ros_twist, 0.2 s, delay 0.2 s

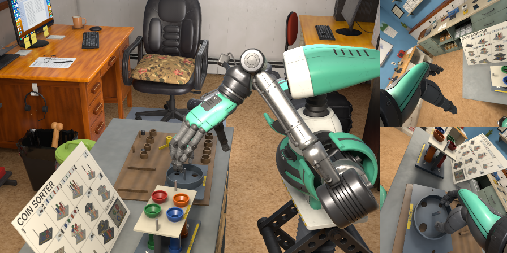R 399 -251 89, -1 0 -100, 65 76 -1, 53, tips 15 12 124, 24 80 126, 7 81 125, -10 40 66, -22 39 59. L 424 331 480, 0 -1 -100, -96 -26 0, 96, tips 15 12 123, 21 -106 124, 4 -106 125, -13 -107 122, -28 -104 102. Base. Camera 548 1185 977, -10 -89 -45, -99 11 1

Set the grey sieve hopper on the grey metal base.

right_twist: {linear: {x: -0.001, y: -0.001, z: -0.007}, angular: {x: 0.00, y: 0.00, z: 0.00}}
right_gripper: {position: 0.024}
right_thumb: {thumb_x: 0.000, thumb_y: 0.024, thumb_z: 0.000}
right_index: {index_x: 0.000, index_y: -0.012, index_z: 0.000}
right_middle: {middle_x: 0.000, middle_y: -0.007, middle_z: 0.000}
right_ring: {ring_x: 0.000, ring_y: 0.000, ring_z: 0.000}
right_little: {little_x: 0.000, little_y: 0.000, little_z: 0.000}
left_twist: {linear: {x: 0.000, y: 0.000, z: 0.000}, angular: {x: 0.00, y: 0.00, z: 0.00}}
left_gripper: {position: 0.096}
left_thumb: {thumb_x: 0.000, thumb_y: 0.000, thumb_z: 0.000}
left_index: {index_x: 0.000, index_y: 0.000, index_z: 0.000}
left_middle: {middle_x: 0.000, middle_y: 0.000, middle_z: 0.000}
left_ring: {ring_x: 0.000, ring_y: 0.000, ring_z: 0.000}
left_little: {little_x: 0.000, little_y: 0.000, little_z: 0.000}
cmd_vel: {linear: {x: 0.000, y: 0.000}, angular: {z: 0.00}}
